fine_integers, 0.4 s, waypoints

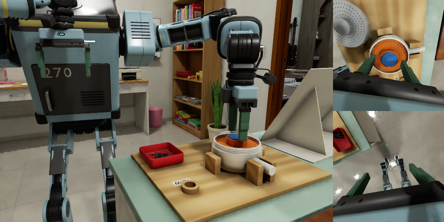R 299 1 253, 0 0 -100, 0 -100 0, 110. L 525 432 109, 0 0 -100, 97 -23 0, 70. Base. Camera 1043 99 297, -94 26 -22, 27 96 0
29931,139,25321,-31407,9,-1,11000,52529,43216,10939,-24589,-19509,-26,6978,0,0,0

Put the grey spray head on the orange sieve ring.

29921,155,25320,-31410,9,-4,11000,47024,46748,11427,-24589,-19501,-15,6178,2,-1,0
